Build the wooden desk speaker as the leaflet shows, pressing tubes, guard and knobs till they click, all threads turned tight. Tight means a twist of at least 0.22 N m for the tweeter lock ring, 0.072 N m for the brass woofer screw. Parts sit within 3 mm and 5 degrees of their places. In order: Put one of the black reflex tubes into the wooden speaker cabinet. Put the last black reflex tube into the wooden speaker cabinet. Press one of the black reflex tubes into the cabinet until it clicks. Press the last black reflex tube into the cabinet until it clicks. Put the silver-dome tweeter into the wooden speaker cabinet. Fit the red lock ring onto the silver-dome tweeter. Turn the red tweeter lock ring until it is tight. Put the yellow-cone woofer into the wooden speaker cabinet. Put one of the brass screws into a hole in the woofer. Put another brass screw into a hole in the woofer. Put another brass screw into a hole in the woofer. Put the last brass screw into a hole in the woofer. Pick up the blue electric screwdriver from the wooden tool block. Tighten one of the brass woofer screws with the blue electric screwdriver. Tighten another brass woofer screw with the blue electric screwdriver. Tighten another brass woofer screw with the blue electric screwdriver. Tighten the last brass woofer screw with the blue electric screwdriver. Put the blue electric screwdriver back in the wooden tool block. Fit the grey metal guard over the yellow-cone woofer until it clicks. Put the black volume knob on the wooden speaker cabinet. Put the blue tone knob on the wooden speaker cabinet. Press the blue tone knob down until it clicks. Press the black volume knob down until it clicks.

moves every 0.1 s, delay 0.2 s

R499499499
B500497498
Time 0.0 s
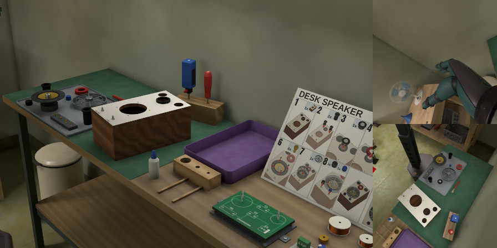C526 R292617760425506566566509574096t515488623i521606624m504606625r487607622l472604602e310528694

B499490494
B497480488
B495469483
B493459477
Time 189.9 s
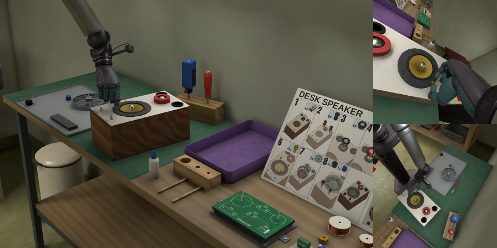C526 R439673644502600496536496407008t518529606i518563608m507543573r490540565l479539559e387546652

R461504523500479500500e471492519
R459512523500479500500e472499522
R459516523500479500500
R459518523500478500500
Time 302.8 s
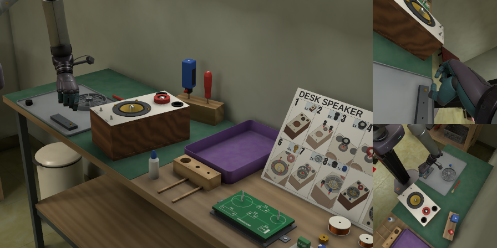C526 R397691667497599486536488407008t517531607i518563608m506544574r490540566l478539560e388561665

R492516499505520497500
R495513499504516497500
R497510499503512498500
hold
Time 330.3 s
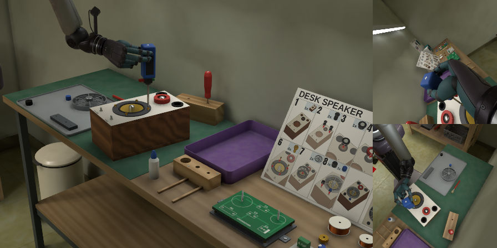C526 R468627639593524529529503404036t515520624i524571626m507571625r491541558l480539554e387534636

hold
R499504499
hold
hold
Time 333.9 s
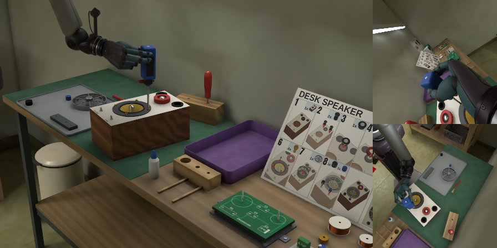C526 R468628639593524529530503405036t515521624i524572626m507572626r491541558l480539554e388535636

hold
R499502500
R499500499
R499500499500498501500
R499500498500493501500
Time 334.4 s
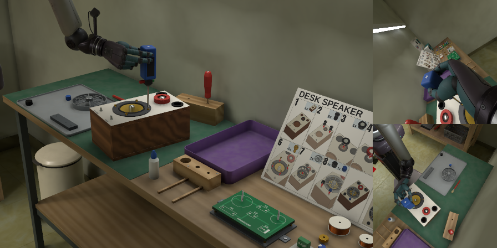C526 R468628639592524530531503405035t515523623i524573626m507574627r491541558l480539554e388535636

R500500498500491500500
R500499497500492500500
R498494498500495500500
R495487500
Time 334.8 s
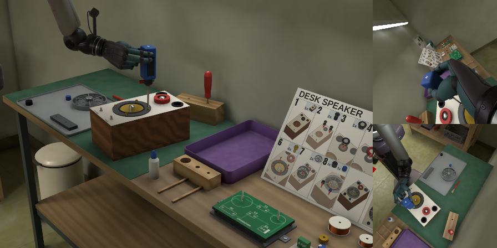C526 R468627639590525537537503407036t514522623i524573626m506573626r491541558l480539554e387534634

R483480504500501499500
R470477507500504499500
R457481511501505499500
R449486514501505499500
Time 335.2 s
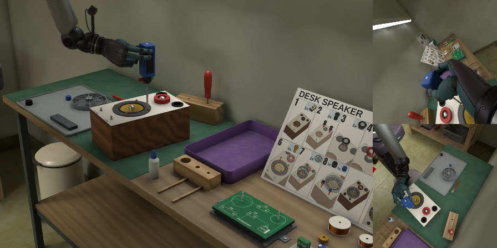C526 R467624639588525540541503409036t513522624i524572626m506573626r491541558l480539554e384531632

R445493515501505499500
R444497515500506499500
R448502513500506499500
R454506512500505499500
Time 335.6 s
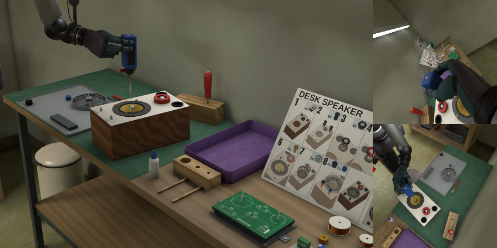C526 R450619644591524535536503407036t513522624i524572626m506573626r491541558l480539554e375525634

R467511508
R479514505501502499500
R490511501
R496506500
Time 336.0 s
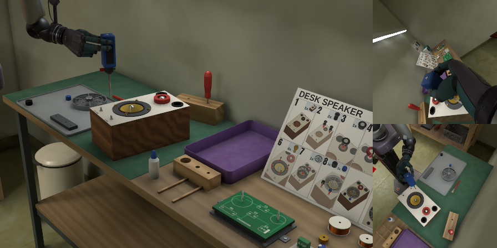C526 R434621648593523530530503405036t513522624i524572626m506573626r491541558l480539554e372526641

hold
hold
hold
hold
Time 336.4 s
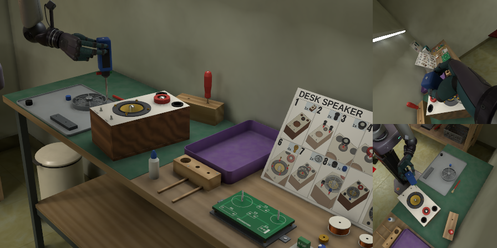C526 R431624649593522529529503404036t513522624i524572626m506573626r491541558l480539554e373529644

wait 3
R500499498
hold
hold
R504500495
R509501493
R513502491
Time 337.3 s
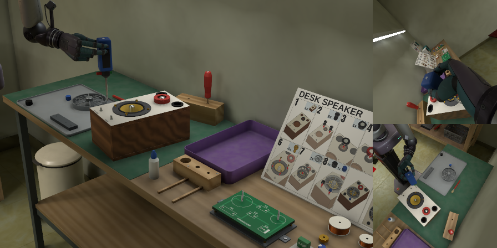C526 R432624648593522529529503404036t513522624i524572626m506573626r491541558l480539554e373529644

R514501491
R513501491
R511501491
R507501494
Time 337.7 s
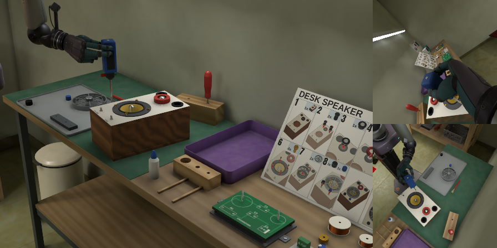C526 R436625646593522529529504404036t513522624i524572626m506573626r491541558l480539554e375529643

R503501496
R500503498
R499505499
R499506499
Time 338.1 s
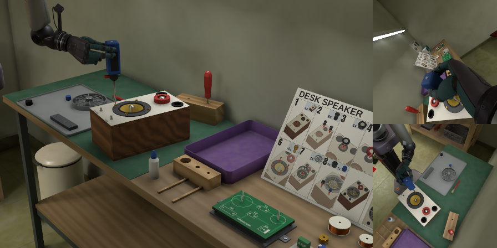C526 R439625644593522529529504404036t513522624i524572626m506573626r491541558l480539554e377530642

R500506499
hold
R500504499500500501500
hold
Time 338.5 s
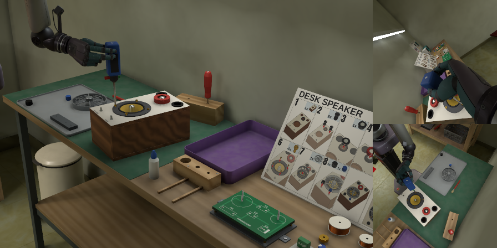C526 R439627644593521529529503404036t515522624i524572626m506573625r491541558l480539554e378532644

hold
hold
R499504500
hold
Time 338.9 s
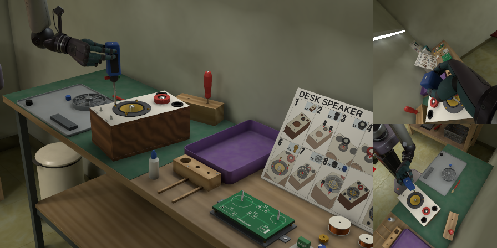C526 R439627644593522529529503404036t516522624i524572626m507573625r491541558l480539554e378532644

hold
hold
hold
hold
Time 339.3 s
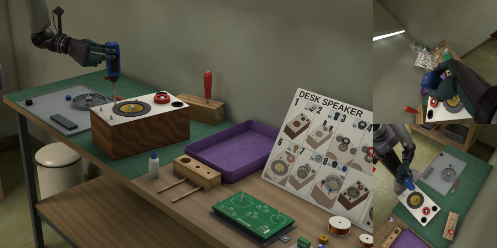C526 R439627644593521529529503404036t516522624i524572626m507573625r491541558l480539554e378532644

hold
hold
hold
hold
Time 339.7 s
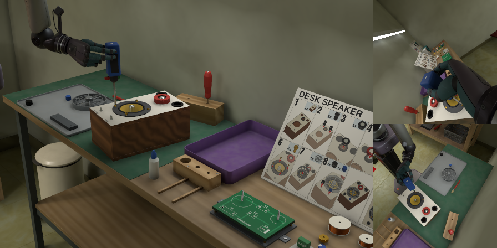C526 R439627644593522529529503404036t516522624i524572626m507573625r491541558l480539554e378532644

hold
hold
hold
hold
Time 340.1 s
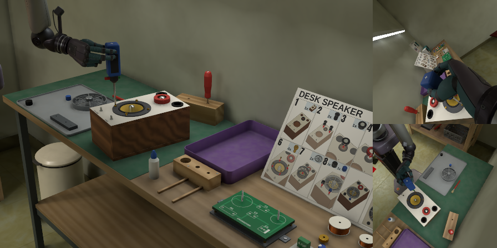C526 R439627644593522529529503404036t515522624i524572626m507573625r491541558l480539554e378532644

hold
R499503499
hold
hold
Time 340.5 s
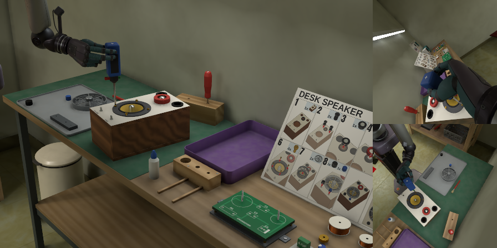C526 R439627644593522529529503404036t515522624i524572626m507573625r491541558l480539554e378532644

hold
hold
hold
hold
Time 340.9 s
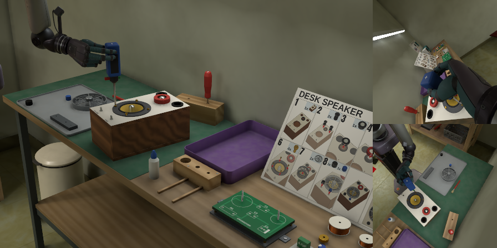C526 R439627644593522529529503404036t515522624i524572626m507573625r491541558l480539554e378532644

R500503499
hold
hold
R499503500
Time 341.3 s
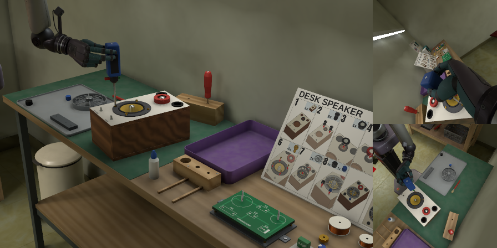C526 R439627644593522529529503404036t515522624i524572626m507573625r491541558l480539554e378532644

hold
hold
hold
hold
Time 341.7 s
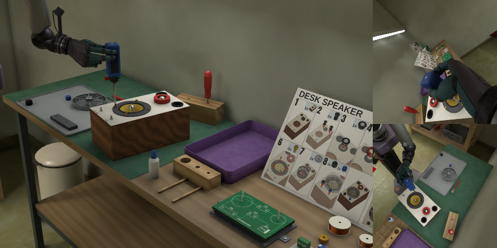C526 R439628644593522529529503404036t515522624i524572626m507573625r491541558l480539554e379532644

hold
hold
hold
R500503499
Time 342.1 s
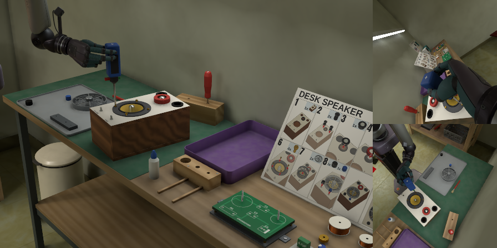C526 R439628644593522529529503404036t515522624i524572626m507573625r491541558l480539554e379532644

hold
hold
hold
hold
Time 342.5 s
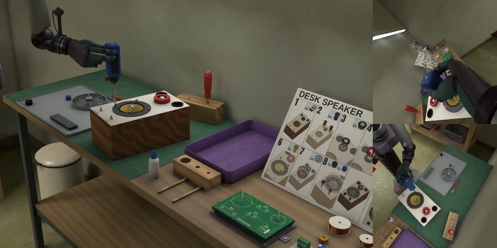C526 R439628644593522530530503405036t515522624i524572626m507573626r491541558l480539554e379532644

hold
hold
hold
hold
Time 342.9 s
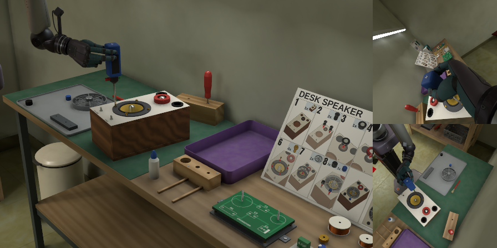C526 R439628645593522531531503405036t514523623i525573626m507574626r491541558l480539554e379532644

R499502498
R499500498500502501500
R499500497500498501500
R500500497500495501500
R500501496500493500500
R500499497500493500500
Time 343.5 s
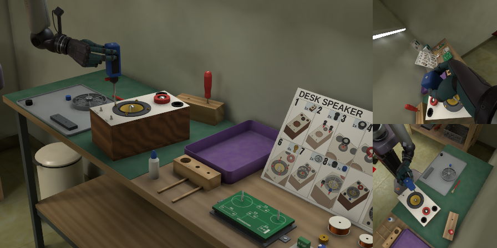C526 R439627645592522531531503405036t514523623i524573626m507574626r491541558l480539554e378532644

R501493498
R504484502500499500500
R514476512500503500500
R524475524500506500500
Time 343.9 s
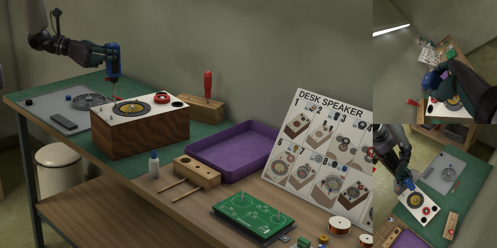C526 R439627644589522539539503408036t514522624i524572626m506573626r491541558l480539554e378531642

R534483534501508500500
R536495536501508499500
R529507528500506500500
R518514517500504500500
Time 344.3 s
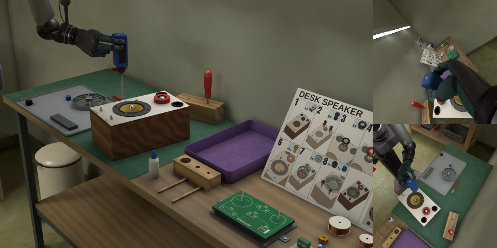C526 R446620651591522535535503406036t513522624i524572626m506573626r491541558l480539554e374527639

R507511506
R501506501
hold
hold
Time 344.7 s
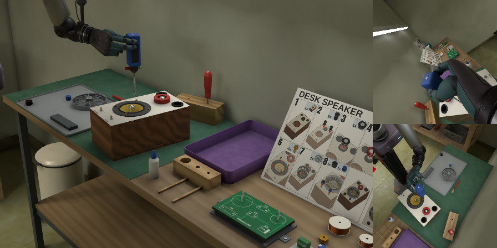C526 R454623659593522529529503404036t513522624i524572626m506573626r491541558l480539554e379533645

hold
hold
hold
R502500495
R504501492
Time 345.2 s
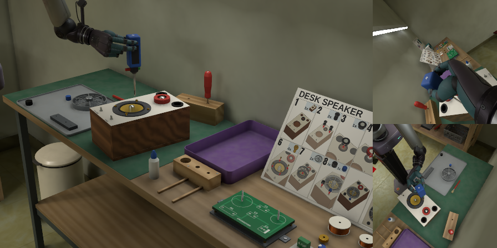C526 R454624659593522529529504404036t513522624i524572626m506573626r491541558l480539554e379533645

R505502489
R505502490
R503502493
R501502497
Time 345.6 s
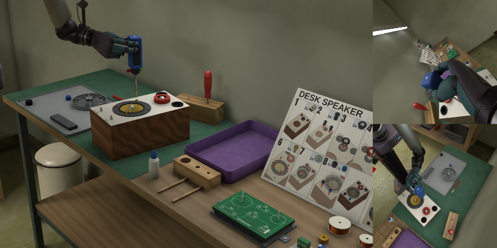C526 R456625657593522529529504404036t513522624i524572626m506573626r491541558l480539554e380533645

R499503498
R499504499
R499505499
R499507499
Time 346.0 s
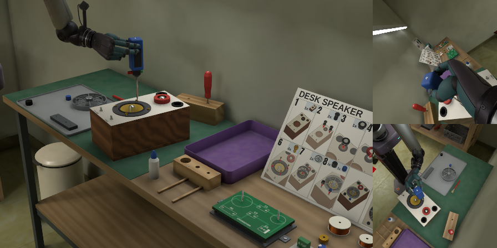C526 R457626656593522529529504404036t513522624i524572626m506573626r491541558l480539554e381534645

hold
hold
R499505500500500501500
hold
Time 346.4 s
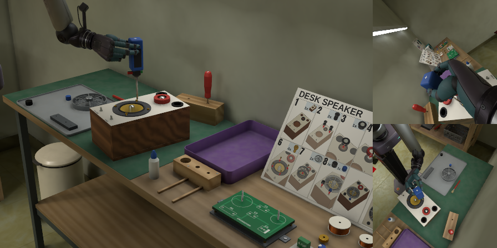C526 R457626656593521529529503404036t515521624i524572626m507573625r491541558l480539554e382535646

R499505500
hold
hold
R499505499
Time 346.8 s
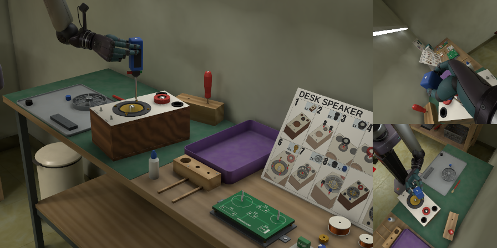C526 R457626656594521529529503404036t516521624i525572626m507572625r491541558l480539554e382536646

hold
hold
hold
hold
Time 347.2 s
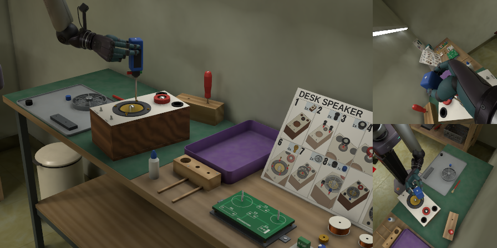C526 R457627656594521529529503404036t516521624i525572626m507572625r491541558l480539554e382536646

hold
hold
hold
hold
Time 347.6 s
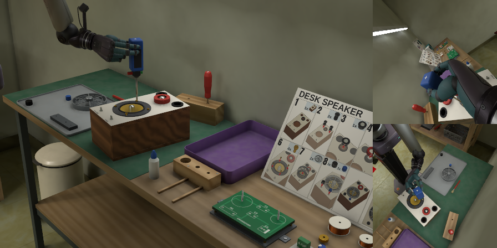C526 R457627656594521529529503404036t515521624i525572626m507573625r491541558l480539554e382536646

hold
hold
hold
hold
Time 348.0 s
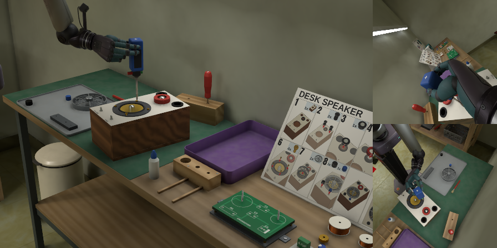C526 R457627656593521529529503404036t516521624i524572626m507572625r491541558l480539554e382536646

hold
hold
R499504499
hold
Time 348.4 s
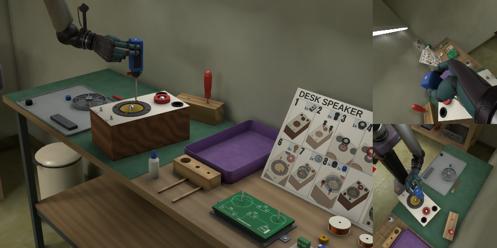C526 R457627656593521529529503404036t515521624i524572626m507572625r491541558l480539554e382536646

R499504499
hold
hold
hold
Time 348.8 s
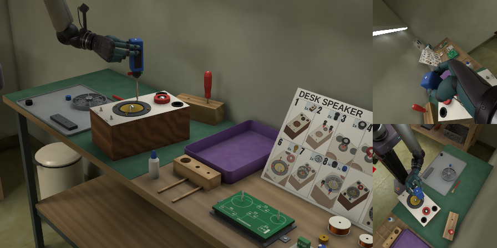C526 R457627656593521529529503404036t515521624i524572626m507572625r491541558l480539554e382536646

hold
hold
R498504499
hold
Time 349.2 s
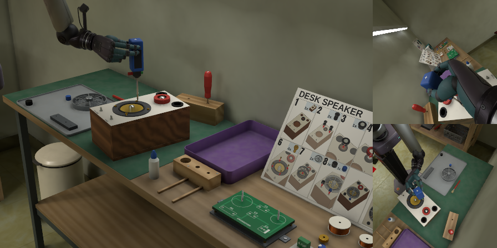C526 R457627656593521529529503404036t515521624i524572626m507572625r491541558l480539554e382536646

hold
hold
hold
R499503499
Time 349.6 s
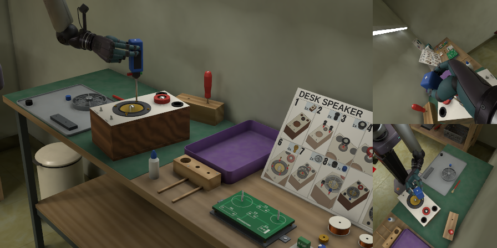C526 R457627656593521529529503404036t515521624i524572626m507572625r491541558l480539554e382536646

hold
hold
R499503499
hold
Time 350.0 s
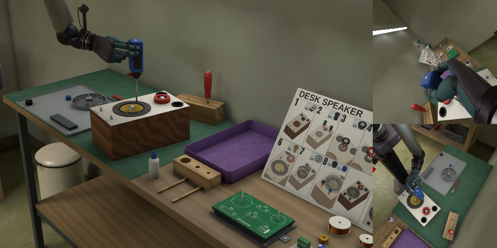C526 R457628656593521529529503404036t515521624i524572626m506573625r491541558l480539554e382536646

hold
hold
hold
hold
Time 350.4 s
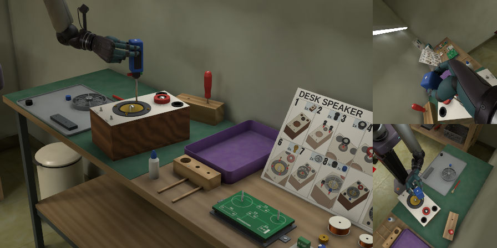C526 R457628656593521529529503404036t515521624i524572626m507573625r491541558l480539554e382536646

hold
hold
hold
hold
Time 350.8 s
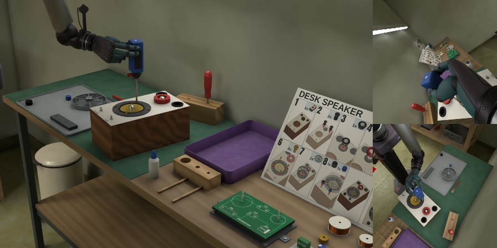C526 R457628656593521530530503405036t515523623i524573626m507574626r491541558l480539554e382536646

hold
hold
hold
hold
hold
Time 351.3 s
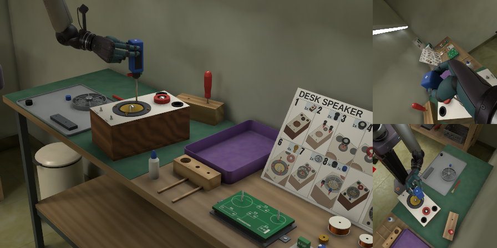C526 R457628656593521530530503405036t514523623i524573626m507574626r491541558l480539554e382536646

R499501499
R499500499
R500500498500498501500
R500500497500494500500
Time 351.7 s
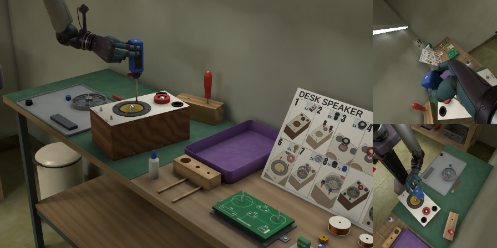C526 R457628656593521530530503405036t514523623i524573626m507574626r491541558l480539554e382536646

R500501497500492500500
R499499497500493500500
R499493496
R498485493
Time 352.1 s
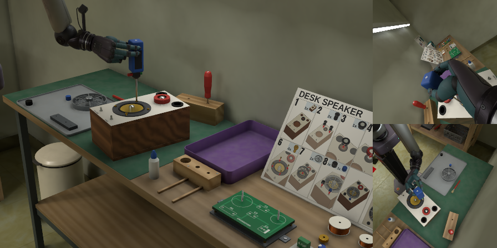C526 R457627656591522535536503407036t514522623i524573626m506573626r491541558l480539554e382535645

R496478479501502500500
R492476464501504500500
R488481449501505499500
R487488442501505499500
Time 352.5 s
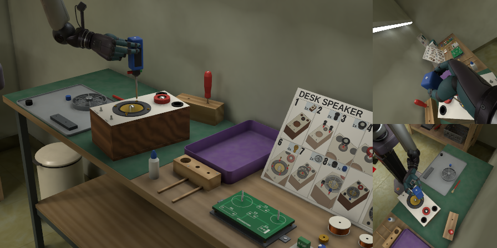C526 R456624654590522538538503408036t514522624i524572626m506573626r491541558l480539554e380531641

R487497442500505499500
R489503447500505500500
R491510460500504500500
R494514474500503500500
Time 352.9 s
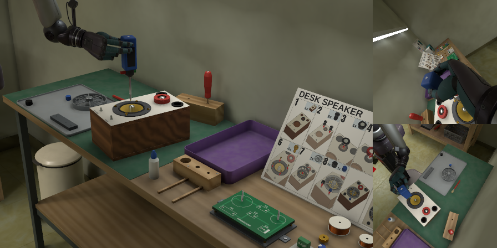C526 R452619635592521533533504406036t514522624i524572626m506573626r491541558l480539554e376526634

R496512487
R498506495
hold
hold
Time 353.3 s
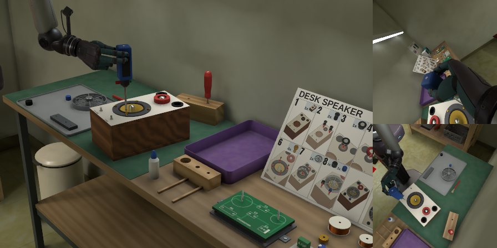C526 R450623624593521529529504404036t513522624i524572626m506573626r491541558l480539554e381528633

hold
hold
hold
hold
R499500503
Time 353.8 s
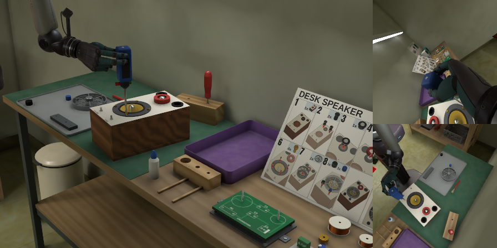C526 R450624624593521529529504404036t513522624i524572626m506573626r491541558l480539554e381529633

R498501506
R498502509
R498503509
hold
R499502502
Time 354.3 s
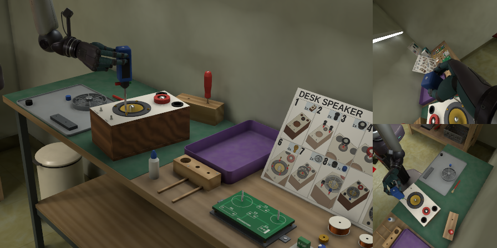C526 R450624626593521529529504404036t513522624i524572626m506573626r491541558l480539554e381529634

R499502499
R499505499
R499506499
R500506499
